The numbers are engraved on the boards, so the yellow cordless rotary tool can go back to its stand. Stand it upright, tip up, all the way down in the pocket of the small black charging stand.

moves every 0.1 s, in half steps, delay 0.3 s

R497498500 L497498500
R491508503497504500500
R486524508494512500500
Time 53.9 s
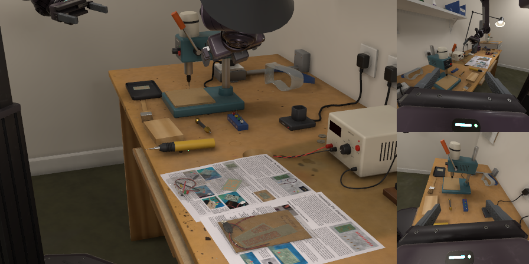C524 R514588558495550587594475521110e506482517 L416581657577507437436511424110e309518668

R480538511493526504500
R474548511488542508500
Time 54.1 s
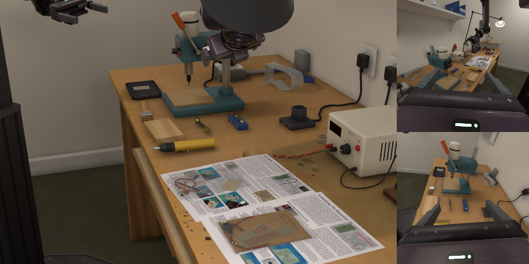C524 R513588559496550586595475520110e506482517 L416581657577507437436511424110e309518668

R472550508487552512500
R470550504488554514489
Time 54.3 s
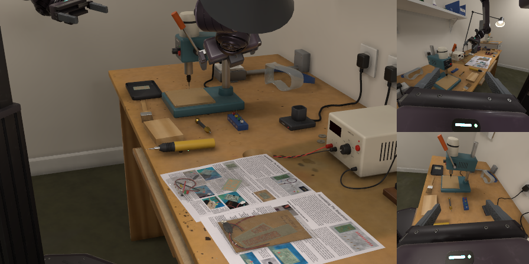C524 R512593560503553585597477511110e506484517 L416581657577507437436510424110e309518668

R467550501488554514500
R468550498491554514491 L499500499
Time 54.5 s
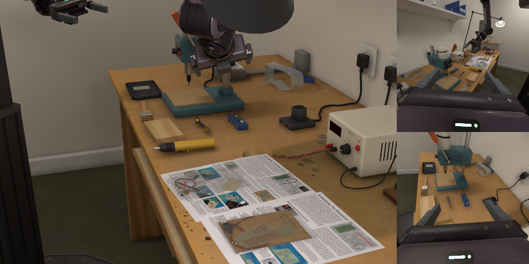C524 R508600562520558579598483488103e506486516 L416581657577507437436511424110e309518668

R468548495494556514500
R466548494494556514490
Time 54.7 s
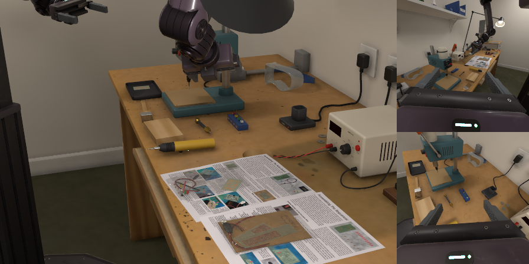C524 R504606562532563571594487469092e505491514 L416581657577507437436511424110e309518668

R465548492494554514500
R466548491497554514492
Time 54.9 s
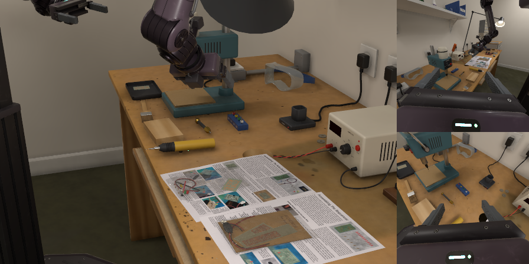C524 R502610561541565564588490454090e504498512 L416581657577507437436511424110e309518668

R471548489500556511500
R473550489498556510500
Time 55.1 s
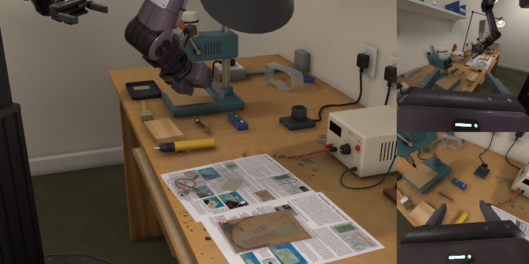C524 R497617560551570550574495433073e502505511 L416581657577507437436511423110e309518668

R478548488498552510500
R482542490501544507500
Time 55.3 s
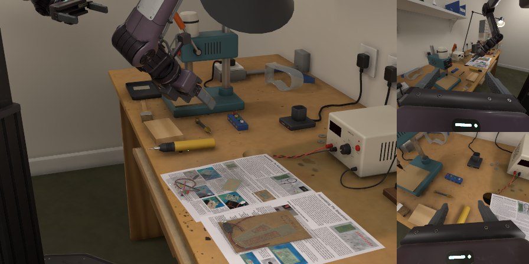C524 R494623559557572538557498418072e498514510 L416581657577507437436511424110e309518668

R487536493500532503500
R492532494499522501497
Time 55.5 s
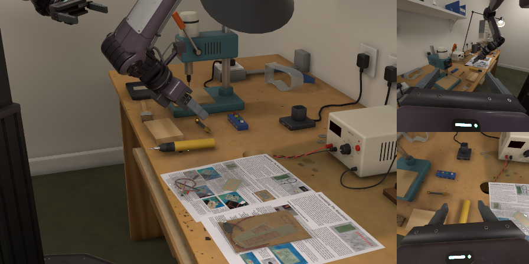C524 R493627558560574529545499410072e494522510 L416581657577507437436511423110e309518668

R496522496500512500497
R497510497500504500497
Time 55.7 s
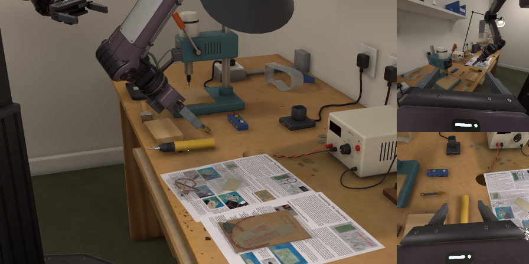C524 R491632558563575520531500405072e491527510 L416581657577507437436511423110e309518668

R499500499500500500497
hold
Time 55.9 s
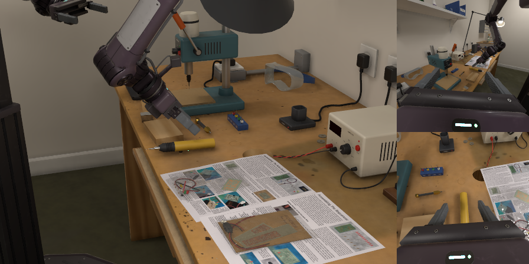C524 R491634557564575518527500404072e489530510 L416581657577507437436511424110e309518668

hold
hold
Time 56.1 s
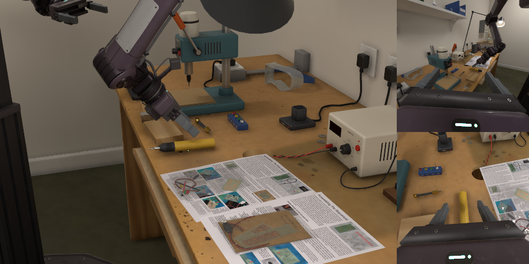C524 R491634557564575518527500404069e489530510 L416581657577507437436511424110e309518668

hold
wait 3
R497512497500500500494
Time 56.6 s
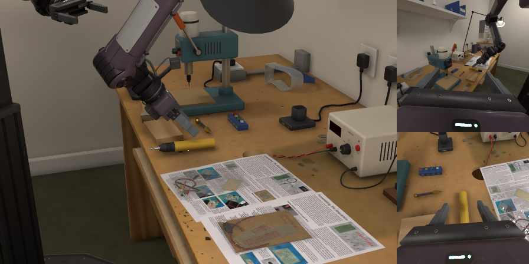C524 R491634557564575518527500404069e489530510 L416581657577507437436511424110e309518668

R497526497500500500482
R499534499
R501538499501500499481
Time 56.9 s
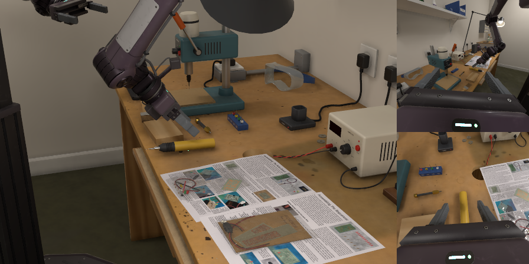C524 R491635557564575518527500404069e489531510 L416581657577507437436511424110e309518668

R500536497
R499530499
